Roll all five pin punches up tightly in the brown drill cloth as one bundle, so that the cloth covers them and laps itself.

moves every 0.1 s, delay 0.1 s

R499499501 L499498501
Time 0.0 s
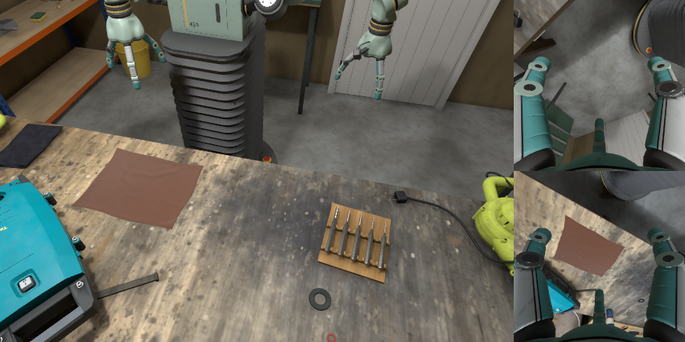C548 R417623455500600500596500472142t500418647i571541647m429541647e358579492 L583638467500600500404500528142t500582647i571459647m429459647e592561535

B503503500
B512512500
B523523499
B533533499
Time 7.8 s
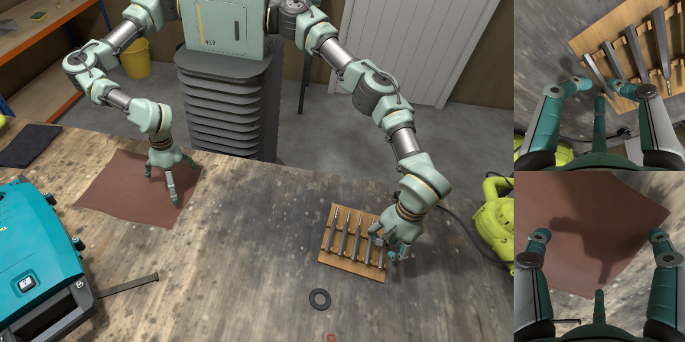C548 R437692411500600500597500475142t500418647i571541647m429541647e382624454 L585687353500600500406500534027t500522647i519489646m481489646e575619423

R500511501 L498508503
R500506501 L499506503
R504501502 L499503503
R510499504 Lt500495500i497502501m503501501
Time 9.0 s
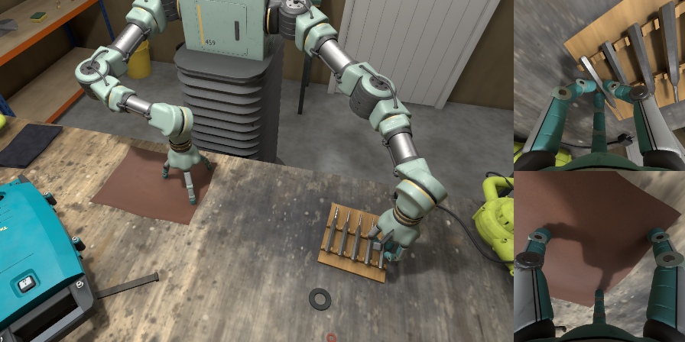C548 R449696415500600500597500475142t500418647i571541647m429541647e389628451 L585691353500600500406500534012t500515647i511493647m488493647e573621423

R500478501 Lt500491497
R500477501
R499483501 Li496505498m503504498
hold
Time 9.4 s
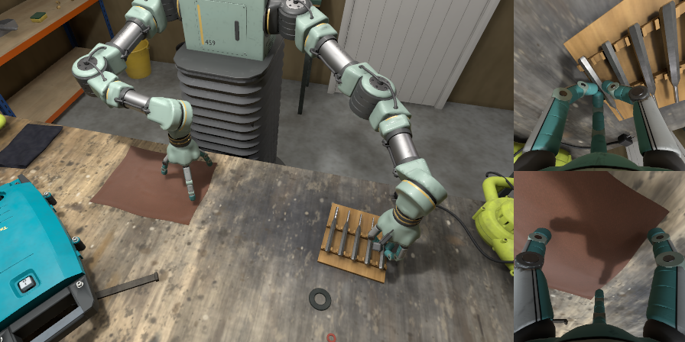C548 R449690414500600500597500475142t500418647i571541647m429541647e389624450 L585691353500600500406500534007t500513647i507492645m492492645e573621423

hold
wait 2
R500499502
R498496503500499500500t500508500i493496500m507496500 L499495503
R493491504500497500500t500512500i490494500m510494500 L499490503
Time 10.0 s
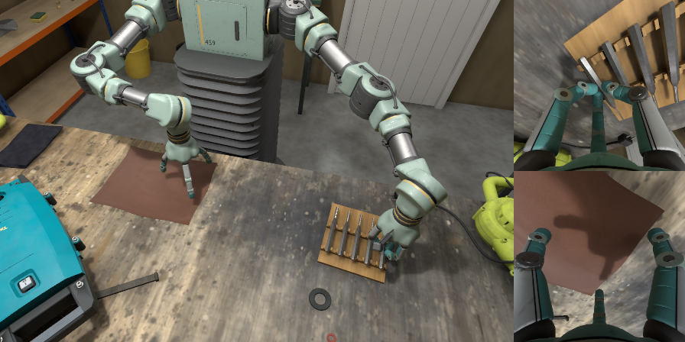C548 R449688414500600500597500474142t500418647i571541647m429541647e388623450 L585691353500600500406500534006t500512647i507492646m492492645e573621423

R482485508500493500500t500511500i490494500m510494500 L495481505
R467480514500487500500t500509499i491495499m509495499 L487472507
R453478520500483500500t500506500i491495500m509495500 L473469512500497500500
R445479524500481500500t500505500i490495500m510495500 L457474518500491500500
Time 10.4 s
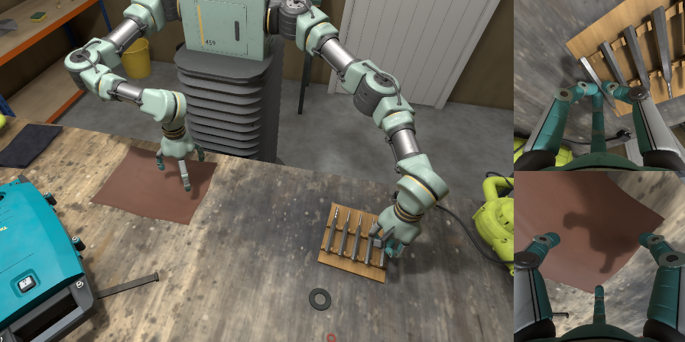C548 R444684416500600500598500481121t500431647i559534647m441534647e383620452 L584686354500600500406500534006t500512647i507492646m492492645e577619424

R441481525500480500500t500505500i490494500m510494500 L444482523500486501500
R440484526500479500500t500507500i490494500m510494500 L437490525500482501500e509507508
R440485525500479500500t500508500i490494500m510494500 L435493525500481501500e501510502
R440487526500479500500t500508500i490494500m510494500 L435495525500480501500
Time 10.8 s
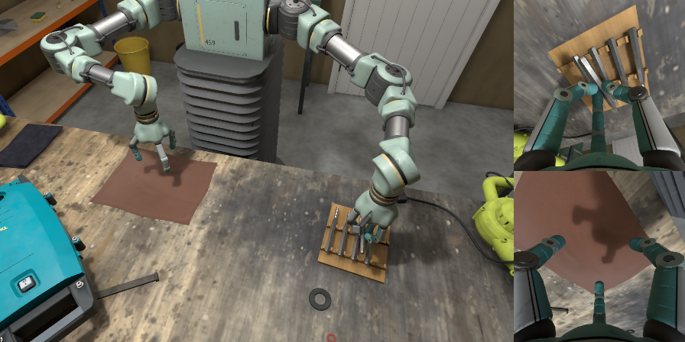C548 R425678424500600500600500505098t500438647i548528647m452528647e366613463 L568680360500600500402500521006t500512647i507492646m492492645e584617429

R439488526501479500500t500508500i490494500m510494500 L435495525500480502500
R439489526501479500500t500508500i490494500m510494500 L435496525500480502500
R439489526501479500500t500509500i489494500m511494500 L435496524500480502500
R439490525500480500500t500511500i495497500m505497500 L435497525500480501500
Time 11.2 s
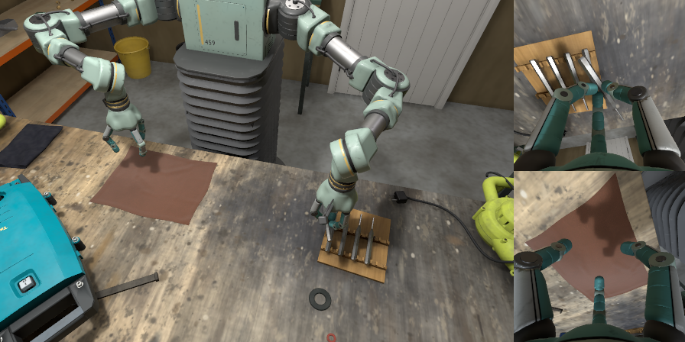C548 R404674433500600500596500529074t500448647i536521647m464521647e351607479 L546679368499600499400499498006t500512647i507492646m492492645e583620429

R439492526500479500500t500512500i495497500m505497500 L435498525500480501500
R438493526500479501500t500512500i497498500m503498500 L435499525500481501500
R439494526500479501500t500501499i496498499m504498499 L435499524500481501500e466517485
R441496525500480501500t500506498i489494497m511494497 L435500524500480502500
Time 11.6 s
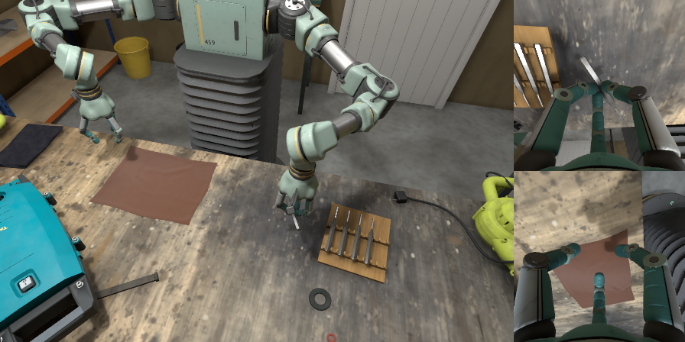C548 R384671441500600500586500551054t500462647i529517647m471517647e341603497 L524678376498600499403498475006t500512647i507492646m492492645e576624425

R450498521500483500500t500502500i498499500m502499500 L436500524500480502500
R462502516500487500500t500509499i493496498m507496498 L436500524500480501500e459507484
R477502510500491500500t500501501i505503501m495503501 L436501524500480501500e456501483
Rt500501501 L436501524500480501500e453497483
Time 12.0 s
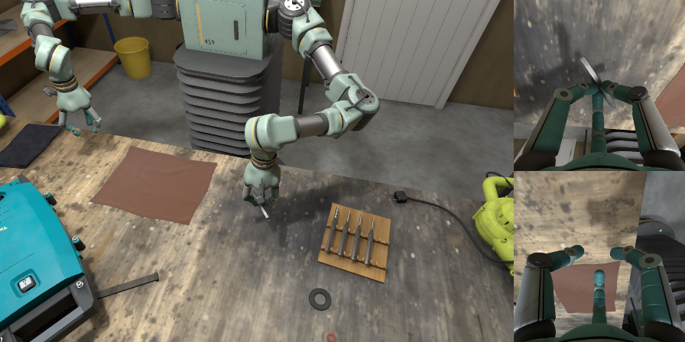C548 R366671448500600500573500568042t500467646i524514646m477514646e336602512 L501679384497600498411496454006t500512647i507492646m492492645e564629420

R497500502 L437502524500480501500e452499486
R500499501 L437502525499481501500e450500488
L437503525499481501500e446499490
L436503524499480501500e444497492
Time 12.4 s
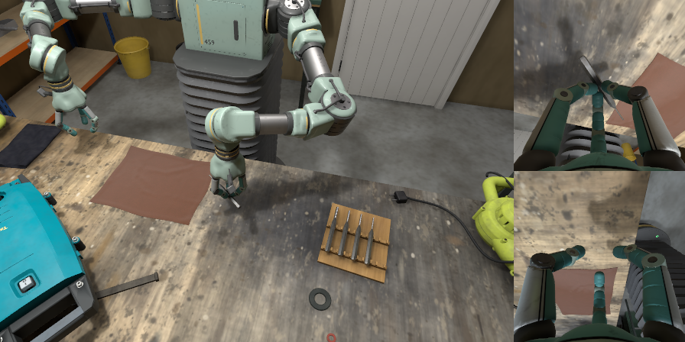C548 R363672449500600500570500571048t500468647i528516646m473516646e336602514 L479680392497600497424496435006t500512647i507492646m492492645e548628415

L436504524500480501500e441494494
L437504524499480501500e440497498
L438506524499480501500e439498502
L438507524499480501500e438500506
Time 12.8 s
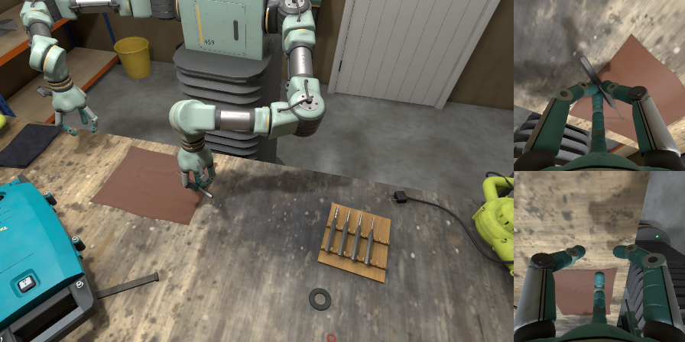C548 R362672450500600500570500571048t500468647i528516646m472516646e336602514 L457682400497600496441495419006t500512647i507492646m492492645e528627413

L438509524499480501500e436499510
L438512524499481501500e435502515
L443515522499483501500e440504518
L452519519499486501500e449503518
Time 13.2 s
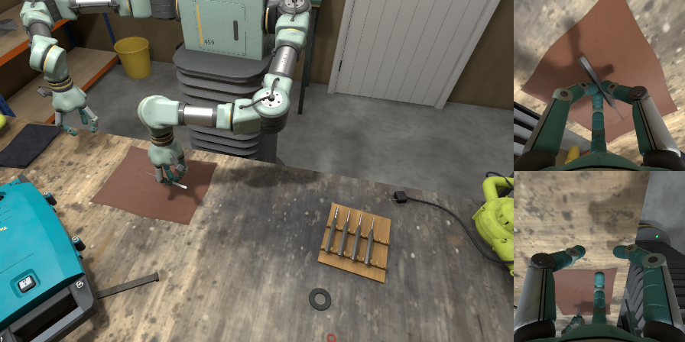C548 R362672449500600500570500571048t500468647i528516646m472516646e336602514 L436685407498600494461494408006t500512647i507492646m492492645e507627415

L467521514499491501500
L482518508
L494512503500498501500
L500506501
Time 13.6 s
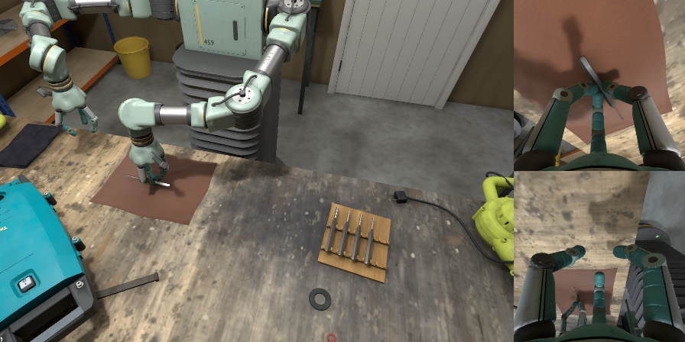C548 R362672450500600500570500571048t500468647i528516646m472516646e336602514 L422692412499600493474493404006t500512647i507492646m492492645e493628421

hold
hold
hold
hold
hold
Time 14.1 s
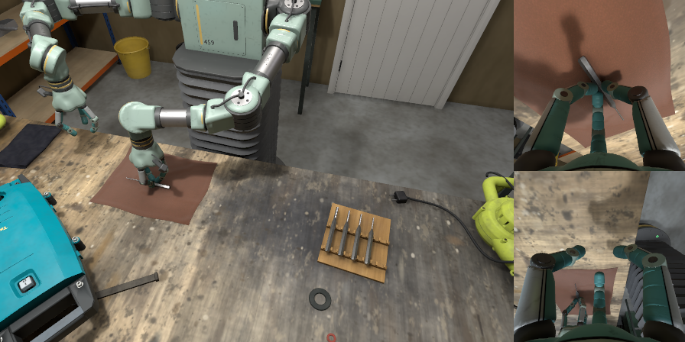C548 R362672449500600500570500571048t500468647i528516646m472516646e336602514 L422694413498600493474493404006t500512647i507492646m492492645e493630421

R502498501 L502498501
R503498500 L503497501
hold
hold
hold
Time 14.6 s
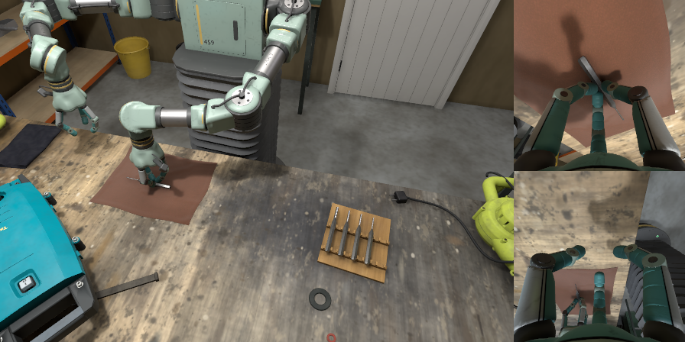C548 R363672449500600500570500571048t500468647i528516646m472516646e336602514 L422694413498600493474493404006t500512647i507492646m492492645e493630421

hold
L501500500
L501501500t500494497
L501502500t500497498i500504498m501504499
Lt500501499i504501500m496501500
Lt500505500i508499501m493499501
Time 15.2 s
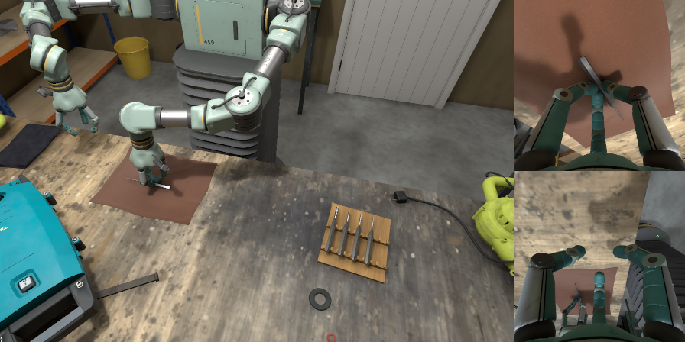C548 R363672449500600500570500571048t500468647i528516646m472516646e336602514 L422695412498600493474493404007t500512647i507492646m492492645e493630421

Li508499501m492499501
Lt500504500i507498501
L502497501t500502500i503499501m498499501
L506491499i501499500
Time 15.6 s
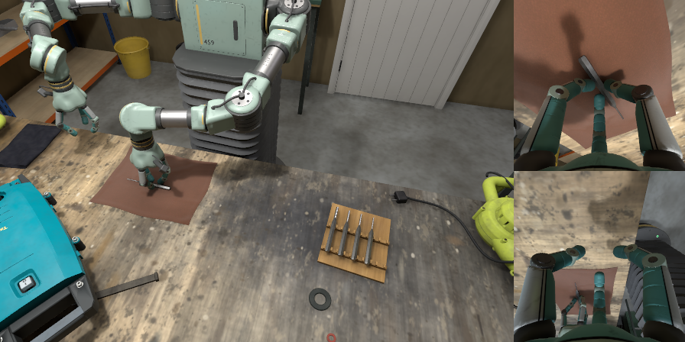C548 R363672449500600500570500571048t500468647i528516646m472516646e336602514 L422695412498600493474493404018t500517647i515492646m485492646e493630421

L512484497t500504500i503498500m497498500
L527477492500499500500
L542473487500497500500i503498500m497498500
L556474482501492500500
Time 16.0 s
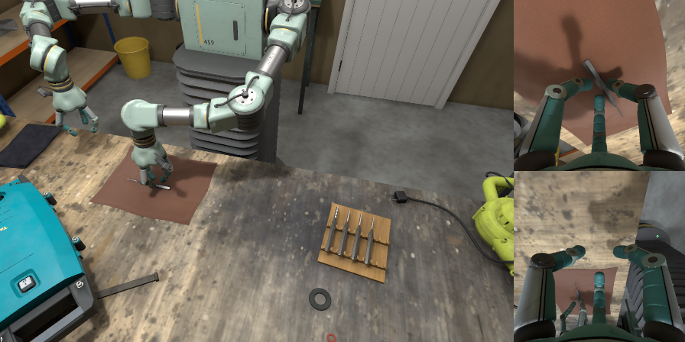C548 R363672449500600500570500571048t500468647i528516646m472516646e336602514 L425691411498600493475493404024t500521647i517490647m483490646e497628419

L562477479501486500500
L565481478501481500500
L565484478501479500500
L566487478501478499500e557499496
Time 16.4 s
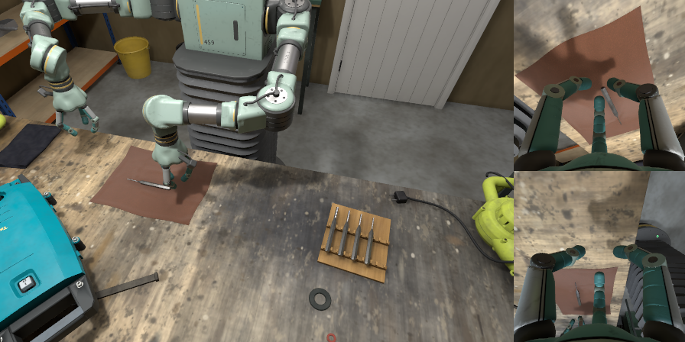C548 R363672449500600500570500571048t500468647i528516646m472516646e336602514 L445683404499600494488494401027t500522647i519489647m481489647e516623413

L567488478501478499500e556499499
R501498501 L567490477501478500500
L567491477501478500500
L567493477502478500500
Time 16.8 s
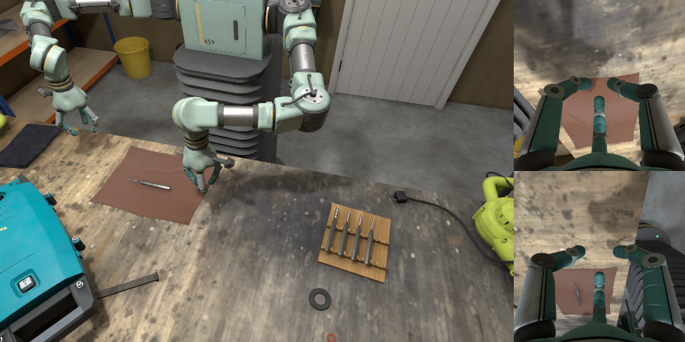C548 R363672449500600500570500571048t500468647i528516646m472516646e336602514 L467679397501600495514495401028t500522647i519489647m481489647e536622412

L567494477501478500500
L567495477501478500500
L567496478501478500500
L568496477501478500500
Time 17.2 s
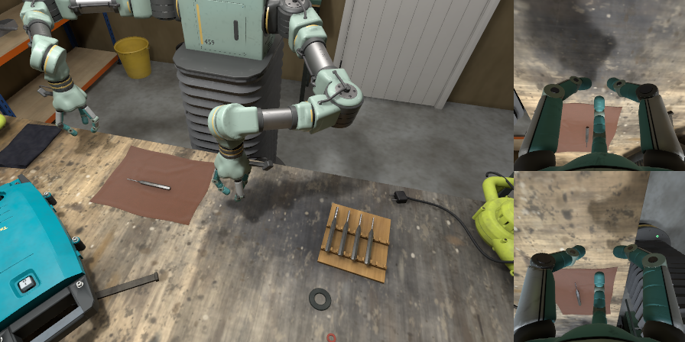C548 R363672449500600500570500571048t500468647i528516646m472516646e336602514 L489677388501600496539496408028t500522647i519489647m481489647e555621415

L568497477501478500500
L568498477501478500500
L567499477501478501500
L567501477500478501500
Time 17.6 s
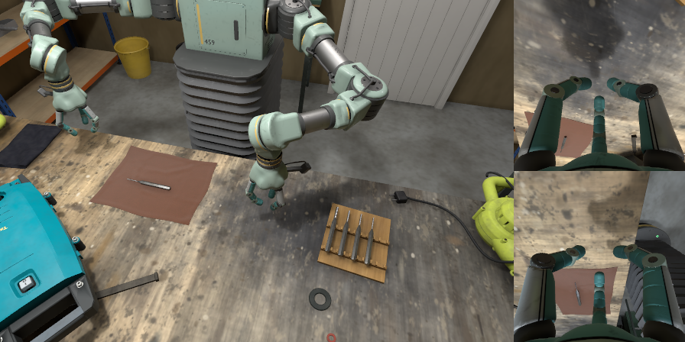C548 R363672449500600500570500571048t500468647i528516646m472516646e336602514 L512677380502600498561498421028t500522647i519489647m481489647e570620421

L567502477500478501500
L567504477500478500500
L566506477500478500500
L564510478500478500500
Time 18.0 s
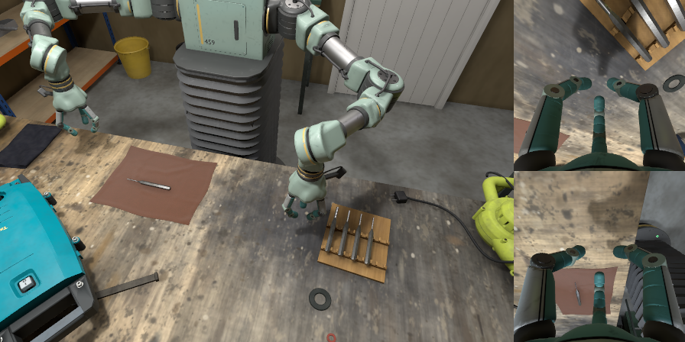C548 R363671449500600500570500571048t500468647i528516646m472516646e336602514 L535678372501600499580499439028t500522647i519489647m481489647e580619427

L560513480500479501500
L546516485500483500500
L531515490500488500500
L515511496
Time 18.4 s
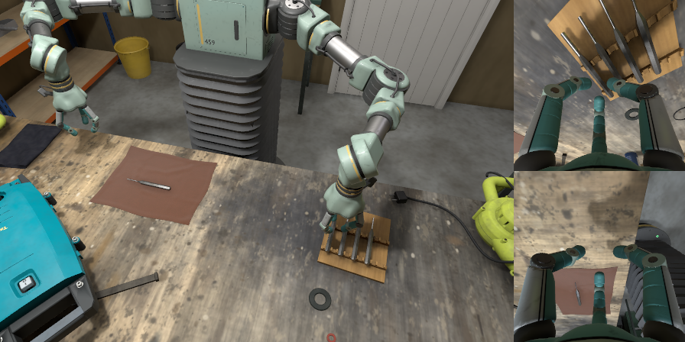C548 R363671449500600500570500571048t500468647i528516646m472516646e336602514 L555682365500600500592500461028t500522647i519489647m481489647e584620430

L506505499500497500500
hold
hold
hold
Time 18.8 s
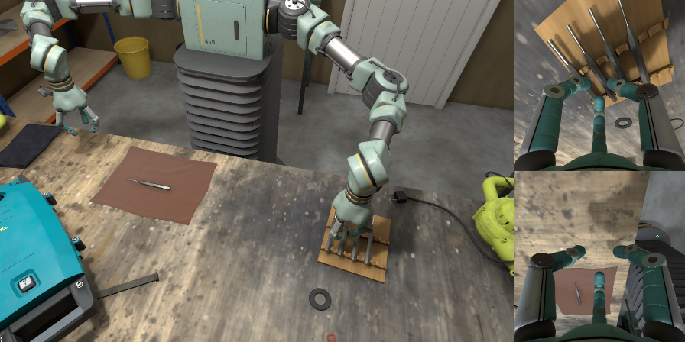C548 R363672449500600500570500571048t500468647i528516646m472516646e336602514 L559685364500600500594500466028t500522647i519489647m481489647e584622430

hold
hold
L499498501
hold
hold
L499499502
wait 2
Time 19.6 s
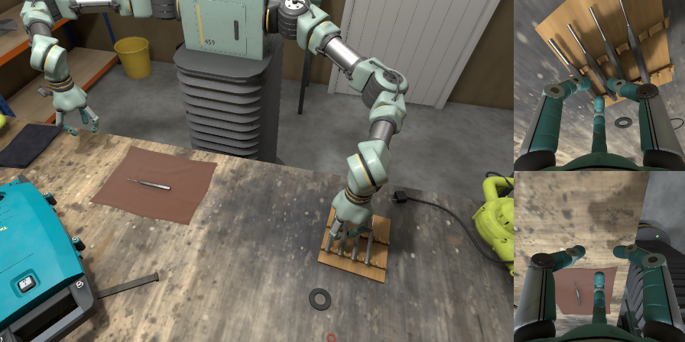C548 R363671449500600500570500571048t500468647i528516646m472516646e336602514 L559685364500600500594500466028t500522647i519489647m481489647e584622429

hold
L501503501
L501507502
L501510502
L501510502
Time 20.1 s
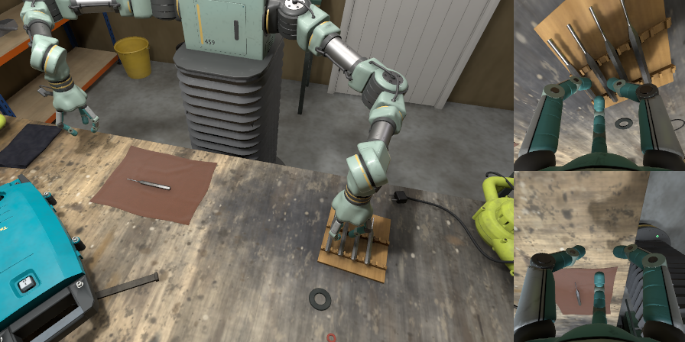C548 R363671449500600500570500571048t500468647i528516646m472516646e336602514 L559686364500600500594500466028t500522647i519489647m481489647e584622430

L501509501
L500507501
L500504501
hold
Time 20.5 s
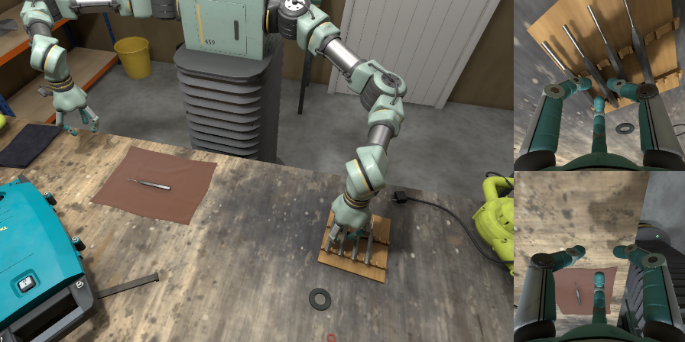C548 R363671449500600500570500571048t500468647i528516646m472516646e336602514 L559690364500600500594500466028t500522647i519489647m481489647e583624430

hold
hold
Lt500495500i495503500m504503500
hold
Lt500495500m505503500
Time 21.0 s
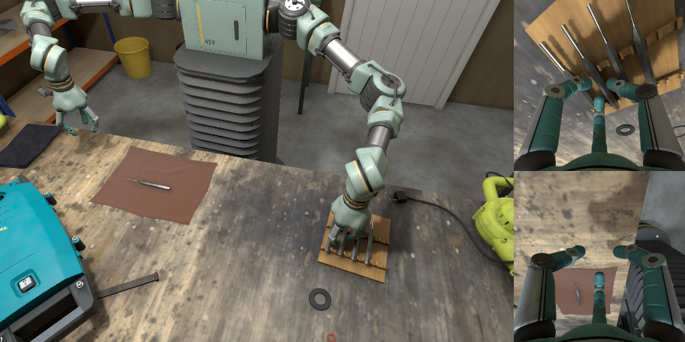C548 R363671449500600500570500571048t500468647i528516646m472516646e336602514 L559691364500600500594500466024t500520647i517490647m483490647e583624430

Lt500495500i495503500m505503500
Lt500495500i495503500m505502500
Lt500495500i495503500m505503500
Lt500497498i496502497m504502497
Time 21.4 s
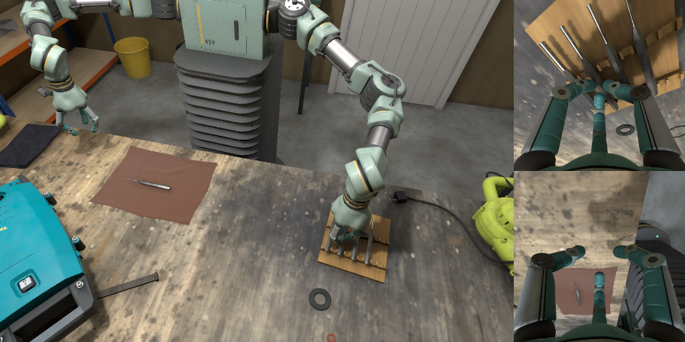C548 R363671449500600500570500571048t500468647i528516646m472516646e336602514 L559691364500600500594500466012t500515647i512493647m488493647e583624430

Lt500495497i494504496m506504496
Lt500493497i493505496m508505496
Lt500492497
hold
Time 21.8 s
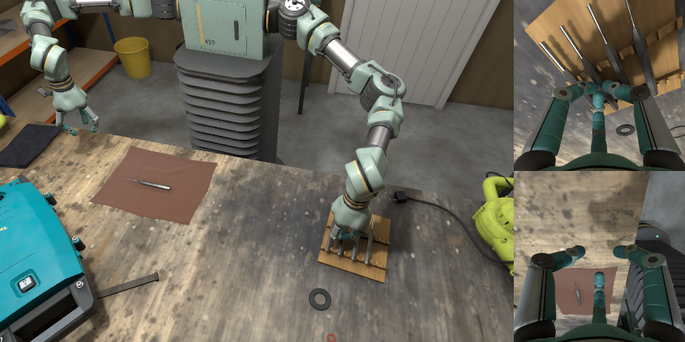C548 R363671449500600500570500571048t500468647i528516646m472516646e336602514 L559691364500600500594500466006t500514647i508494645m492494645e583624430

hold
hold
L499494501
L498488502
L493477504499501500500m504505497
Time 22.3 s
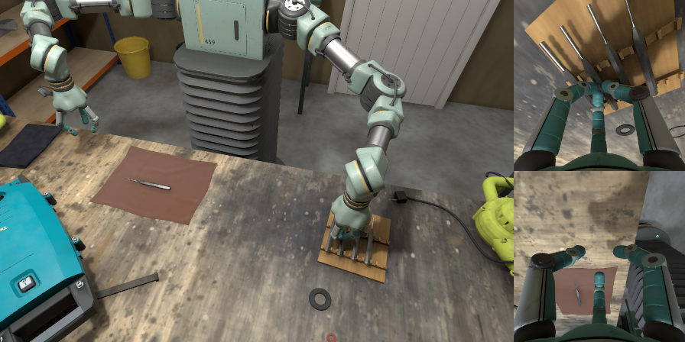C548 R363671449500600500570500571048t500468647i528516646m472516646e336602514 L559690364500600500594500466006t500513647i508494646m493494646e583624430

L485469507499502499500
L468470513499507498500
L453478520499512497500
L441487524498517496500
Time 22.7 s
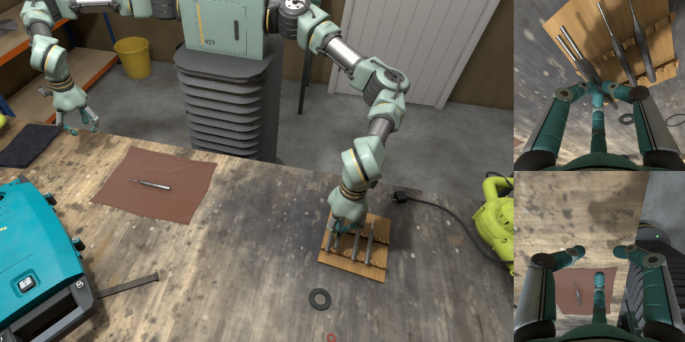C548 R363671449500600500570500571048t500468647i528516646m472516646e336602514 L554682365501600499593499464006t500513647i508493646m493493646e584620430

L437491526498519495500
L436494526497520495500
L436495527497520496500
L437497527497520496500
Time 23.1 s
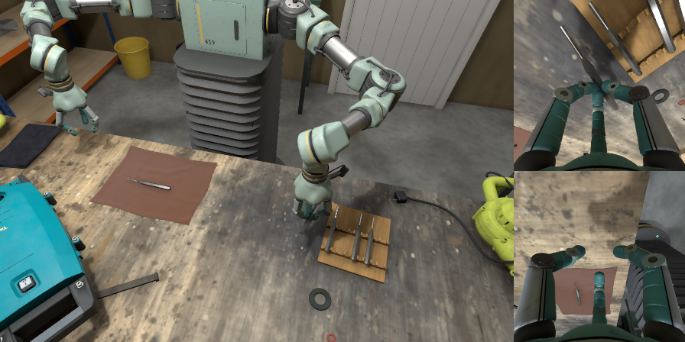C548 R363672449500600500570500571048t500468647i528516646m472516646e336602514 L534679373506600496583493445006t500513647i508493646m493493646e580620426

L437497527496520496500
L437498527496520496500
L437499527496521497500
L437499526496520497500
